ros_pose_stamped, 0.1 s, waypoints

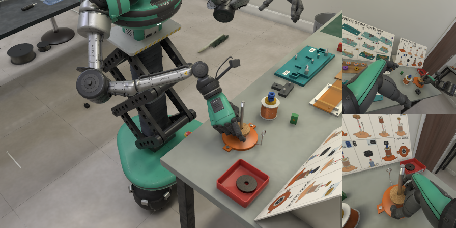R 594 -154 34, 38 38 -84, 70 -71 0, 41, tips 16 9 119, 15 87 120, 6 43 71, -10 41 61, -22 40 55. L 465 203 245, 6 -87 -49, -100 -5 -4, 96, tips 15 12 123, 21 -106 124, 4 -106 125, -13 -107 122, -28 -104 102. Camera 995 -793 779, -55 49 -67, 71 70 -7
right_pose: {position: {x: 0.5945, y: -0.1544, z: 0.0338}, orientation: {x: -0.888, y: -0.365, z: -0.258, w: 0.106}}
right_gripper: {position: 0.0412}
right_thumb: {thumb_x: 0.0159, thumb_y: 0.0085, thumb_z: 0.1190}
right_index: {index_x: 0.0151, index_y: 0.0866, index_z: 0.1204}
right_middle: {middle_x: 0.0064, middle_y: 0.0429, middle_z: 0.0706}
right_ring: {ring_x: -0.0103, ring_y: 0.0410, ring_z: 0.0607}
right_little: {little_x: -0.0217, little_y: 0.0399, little_z: 0.0555}
left_pose: {position: {x: 0.4653, y: 0.2033, z: 0.2454}, orientation: {x: 0.617, y: -0.602, z: 0.379, w: 0.336}}
left_gripper: {position: 0.0960}
left_thumb: {thumb_x: 0.0150, thumb_y: 0.0120, thumb_z: 0.1231}
left_index: {index_x: 0.0211, index_y: -0.1056, index_z: 0.1242}
left_middle: {middle_x: 0.0040, middle_y: -0.1062, middle_z: 0.1253}
left_ring: {ring_x: -0.0126, ring_y: -0.1069, ring_z: 0.1215}
left_little: {little_x: -0.0281, little_y: -0.1044, little_z: 0.1022}

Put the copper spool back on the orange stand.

right_pose: {position: {x: 0.5890, y: -0.1602, z: 0.0467}, orientation: {x: -0.886, y: -0.368, z: -0.259, w: 0.107}}
right_gripper: {position: 0.0472}
right_thumb: {thumb_x: 0.0148, thumb_y: 0.0038, thumb_z: 0.1237}
right_index: {index_x: 0.0151, index_y: 0.0893, index_z: 0.1252}
right_middle: {middle_x: 0.0064, middle_y: 0.0433, middle_z: 0.0727}
right_ring: {ring_x: -0.0103, ring_y: 0.0401, ring_z: 0.0655}
right_little: {little_x: -0.0210, little_y: 0.0384, little_z: 0.0581}
left_pose: {position: {x: 0.4650, y: 0.2034, z: 0.2458}, orientation: {x: 0.617, y: -0.602, z: 0.379, w: 0.336}}
